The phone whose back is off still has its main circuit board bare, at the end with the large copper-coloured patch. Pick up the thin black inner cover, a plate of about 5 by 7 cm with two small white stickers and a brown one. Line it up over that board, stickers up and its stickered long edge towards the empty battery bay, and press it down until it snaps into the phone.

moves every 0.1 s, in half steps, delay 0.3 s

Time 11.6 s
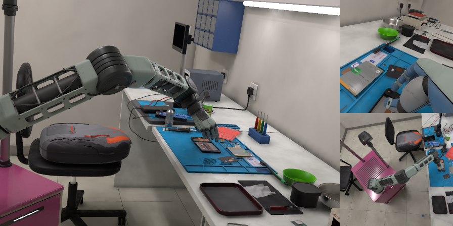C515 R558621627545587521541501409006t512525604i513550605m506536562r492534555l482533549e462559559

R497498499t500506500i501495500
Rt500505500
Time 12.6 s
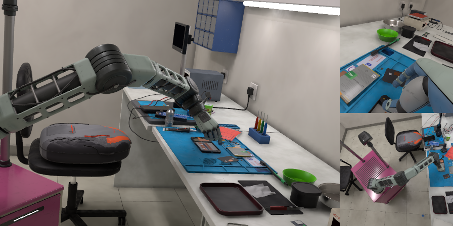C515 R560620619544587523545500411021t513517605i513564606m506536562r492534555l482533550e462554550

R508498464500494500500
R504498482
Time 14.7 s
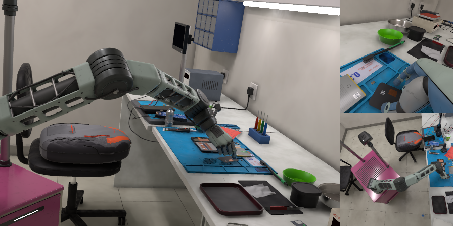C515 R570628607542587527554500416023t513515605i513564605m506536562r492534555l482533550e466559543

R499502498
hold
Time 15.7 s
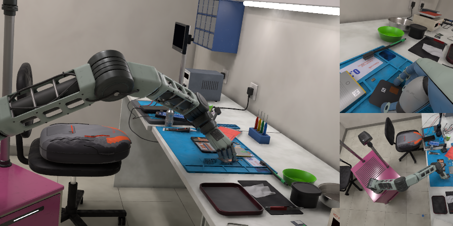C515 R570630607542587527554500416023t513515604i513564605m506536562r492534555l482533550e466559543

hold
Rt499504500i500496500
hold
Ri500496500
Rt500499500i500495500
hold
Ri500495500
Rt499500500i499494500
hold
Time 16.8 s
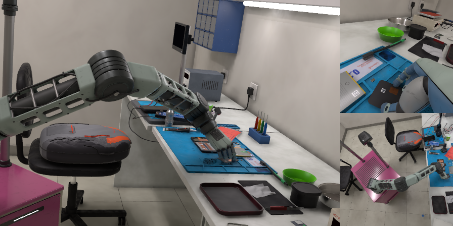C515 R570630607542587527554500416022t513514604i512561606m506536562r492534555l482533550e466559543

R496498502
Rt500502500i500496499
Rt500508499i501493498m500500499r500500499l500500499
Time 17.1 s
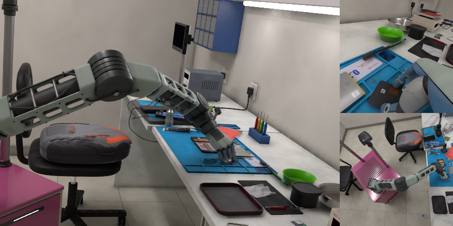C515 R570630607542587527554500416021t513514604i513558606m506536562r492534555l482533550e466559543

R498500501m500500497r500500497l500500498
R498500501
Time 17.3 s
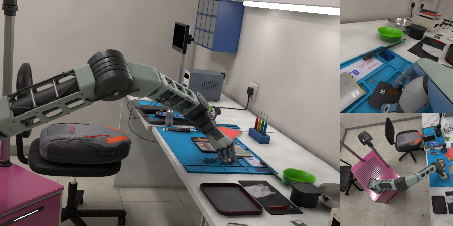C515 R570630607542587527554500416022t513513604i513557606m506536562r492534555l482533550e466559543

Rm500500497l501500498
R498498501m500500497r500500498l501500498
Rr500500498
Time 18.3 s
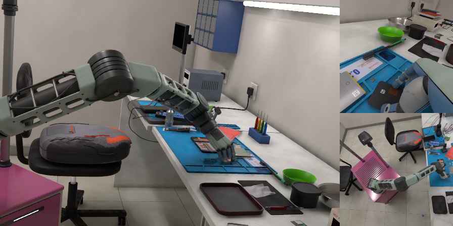C515 R570630607542587527554500416021t512513604i513558606m506537556r492534550l482534546e466559543

hold
R499494498i500494499l500500501
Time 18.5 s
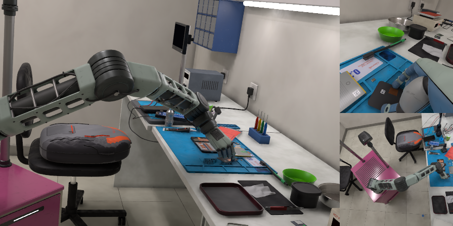C515 R570630607542587527554500416021t512513604i513558606m506537556r492535550l482534545e466559543

R499494498m500500501r500500501
R498488501
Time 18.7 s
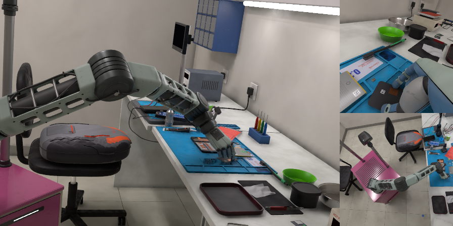C515 R570629607542587527554500416021t512513604i513557606m506537556r492535550l482534545e466559543

R496482505500502500500
R486470521500508500500
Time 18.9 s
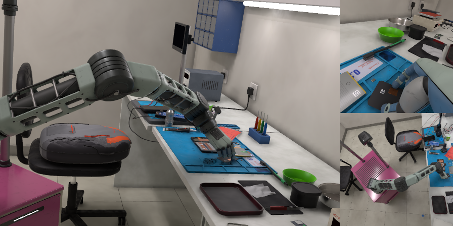C515 R570629607542587527554500416021t512513605i513557606m506537556r492535550l482534546e466559543

R474460544500514500500
R461464571499520498500
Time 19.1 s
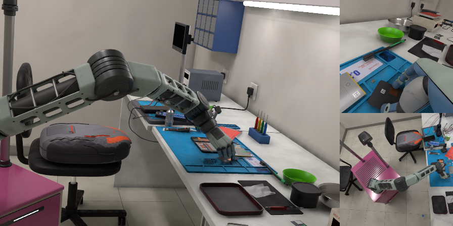C515 R570628607542587527554500416021t513514605i512557606m506536557r492535551l482534546e465558543

R453476589497524499500
R450490596498526501500t500506499i501494499
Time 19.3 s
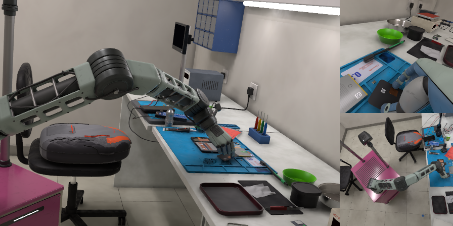C515 R568625611543587525550501414021t513514605i512557606m506536557r492535551l482534546e464557547

R449498591500526500500t500504499i501496499
R454504579500522500500t500502500i500499500m499500505r500499505l500499504
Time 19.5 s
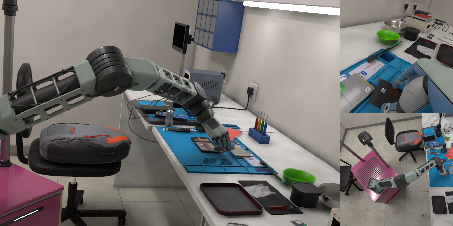C515 R564621619545587522543500410016t513517605i513554605m506536557r492535551l482534546e463559557

R473502547499512498500t500503501i500498501
Rm500500504
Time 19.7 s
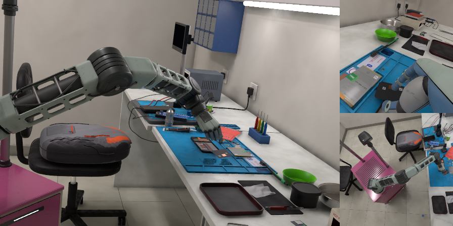C515 R558621629546587517534500406012t513520604i513551605m506536557r492535551l482534546e462562567

Rt499505500i500496500
R497496499500500500500t499506500i500495500
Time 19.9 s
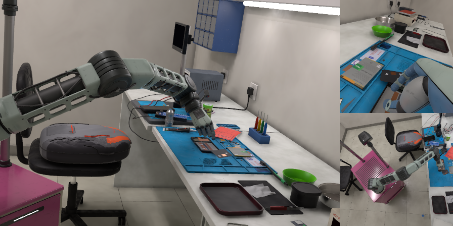C515 R554622637547587513527500404010t513521604i514550605m505536560r492534554l482533548e461565573

Rt500506500i501495500
R497496499t500505500i501495500
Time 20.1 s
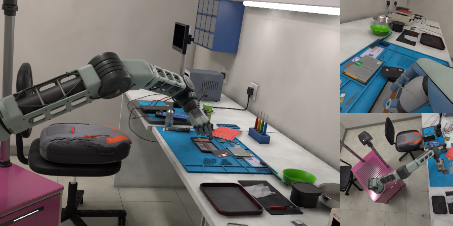C515 R554622637548587513526500403007t513523605i513549606m505536562r492534556l482533550e461565573

Rt500501500i500499500
R501496493502496499500t500491500i498515500
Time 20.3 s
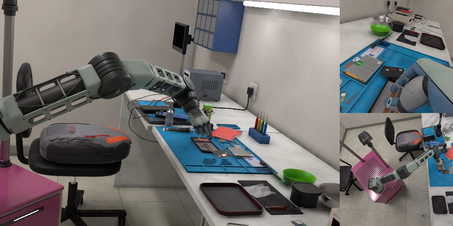C515 R554622637548587513526500403002t512526605i514546606m505536562r492534556l482533550e461565573

R504492482503492501500t500486500i498520500
R508488464506486503500
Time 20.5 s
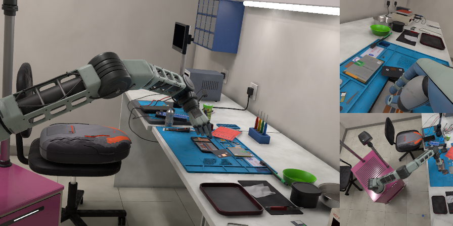C515 R554622637548587513526500403000t513529605i514544606m505536562r492534556l482533550e461565573

R513488449509480504500i500509499
R516490437509476504500
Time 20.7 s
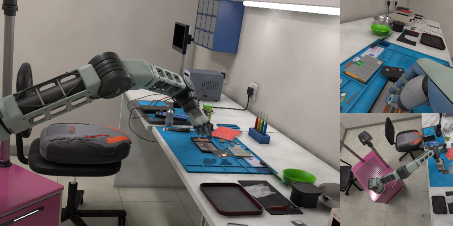C515 R554622636548587514528500404006t513525605i513550606m505536562r492534556l482533550e461563571

R517492431512472505500
R517496434512472505500t500499500
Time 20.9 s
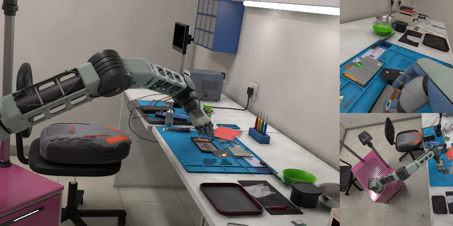C515 R556621632545587519534503406020t513517605i512562606m506536562r492534556l482533550e462559563

R514498442510476506500
R509500459506482503500
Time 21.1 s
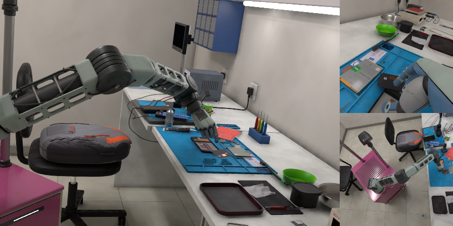C515 R558620625542587527543507410022t513516605i513563605m506536562r492534556l482533550e462555552

R507500471505488502500
R501498486
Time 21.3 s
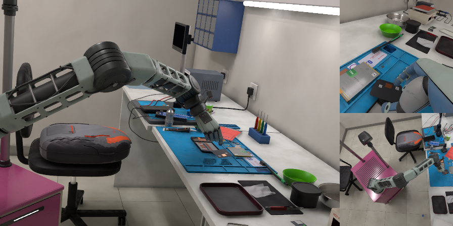C515 R560620619537586534552512415022t512515605i513563605m506536562r492534556l482533550e462553543

hold
hold
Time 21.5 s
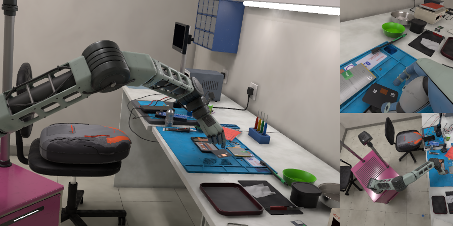C515 R561621615534586538557514419022t512515605i513563605m505536562r492534556l482533550e462553539

R499498498
hold
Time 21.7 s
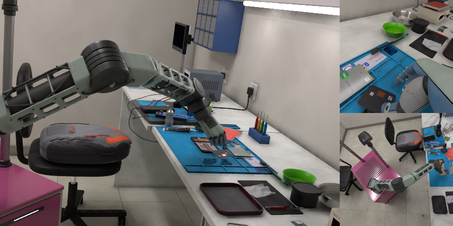C515 R561621613533586540557515420022t512515605i513563605m505536562r492534556l482533550e462552538

R500498500
R500500500
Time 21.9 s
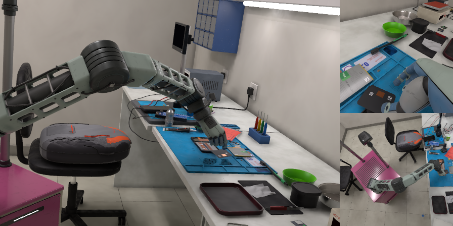C515 R561621613533586540557515420022t512515605i513563605m505536562r492534556l482533550e462552538

hold
hold
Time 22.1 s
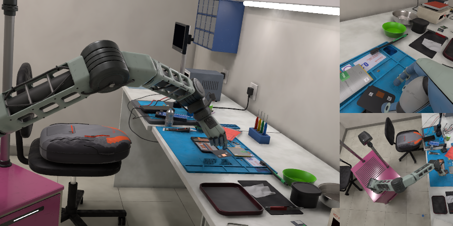C515 R561621613533586540557515420022t512515605i513563605m505536562r492534556l482533550e462553538

R498496501
hold
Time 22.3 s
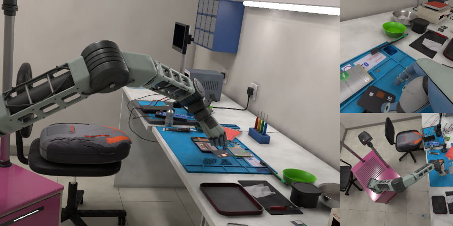C515 R561621613533586540557515420022t512515605i513563605m505536562r492534556l482533550e462553538

R499500503
R507506510
R513512516
R518518520500498500500
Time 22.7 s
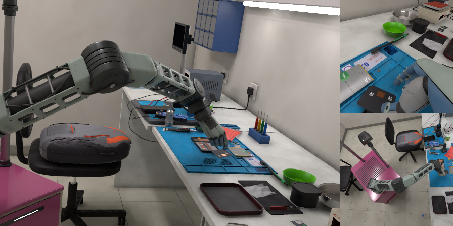C515 R561621613533586540557515420022t512515605i513563605m505536562r492534556l482533550e463553538

R517522518
R508522511
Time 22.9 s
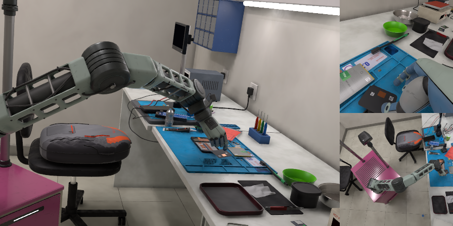C515 R563622615533586539557515420022t512515605i513563605m505536562r492534556l482533550e464555540

R501516506
R500508500
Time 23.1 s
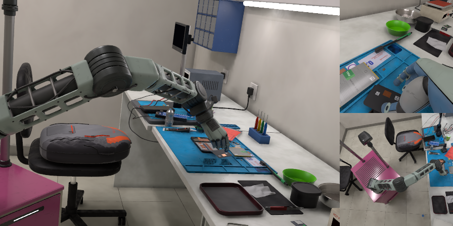C515 R565625617532586540558515420022t512515605i513563605m505536562r492534556l482533550e466558542

R500502500
R499502498
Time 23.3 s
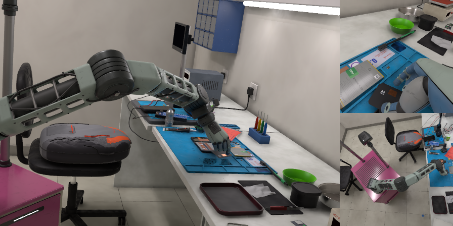C515 R566628618532586540558515420022t512515605i513563605m505536562r492534556l482533550e466560543

R497502499
hold
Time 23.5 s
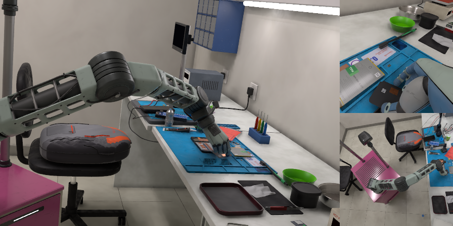C515 R566629618532586540558515420022t512515605i513563605m505536562r492534556l482533550e466560543

R498500501
hold
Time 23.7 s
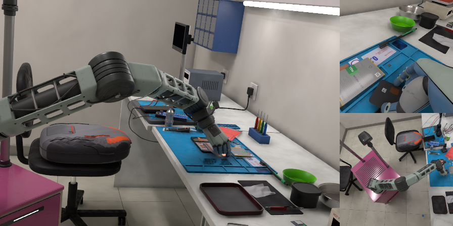C515 R566629618532586540558515420023t513515605i513563605m505536562r492534556l482533550e467560543

hold
hold
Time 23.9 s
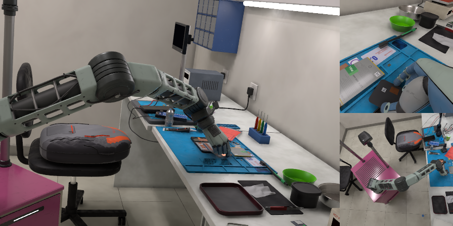C515 R566629618532586540558515420023t514515605i513563605m505536562r492534556l482533550e467560543

hold
Rt498500499
hold
R497500499
hold
Rt498500501
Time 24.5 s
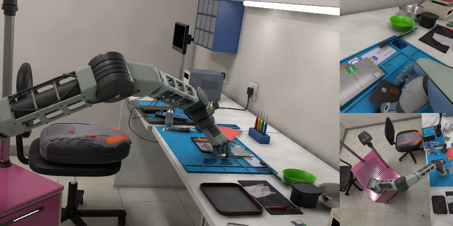C515 R566629618532586540558515420023t513515604i513563605m505536562r492534556l482533550e467560543

R498500501
Ri499501501
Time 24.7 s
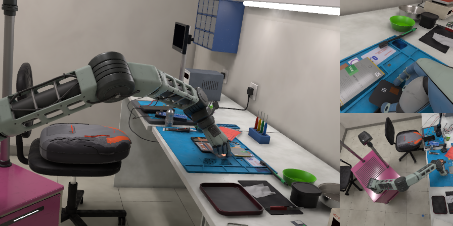C515 R566629618532586540558515420023t513515604i513563605m505536562r492534556l482533550e467560543

Rt498501500
R498502501500500500500
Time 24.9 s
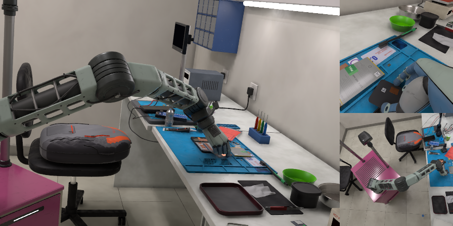C515 R566629618532586540558515420023t513515604i513563605m505536562r492534556l482533550e467560543

hold
Rt498500500
